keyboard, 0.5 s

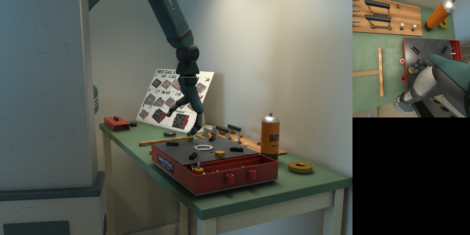R 11 256 1215, -56 80 22, 74 60 -29, 81, tips 15 -2 124, 21 95 125, 4 95 125. Base. Camera 383, 0 19 98, 100 1 0

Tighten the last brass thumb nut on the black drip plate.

> a5 f20 w1 q1 x1
